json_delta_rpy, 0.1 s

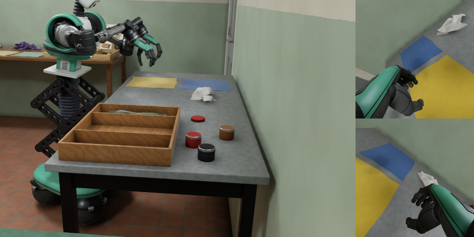R 458 -123 987, 1 5 -100, 100 0 1, 38, tips 15 21 125, 21 73 125, 4 73 125, -13 74 122, -28 76 109. L 458 118 988, 0 -6 -100, -100 0 0, 39, tips 15 -20 124, 21 -74 126, 4 -74 125, -12 -74 121, -28 -75 109. Base. Camera 762 -2049 1325, -6 95 -32, 100 7 3

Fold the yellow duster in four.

{"base": {"forward": 1.6, "left": 15.9, "turn_left": 0.0}}
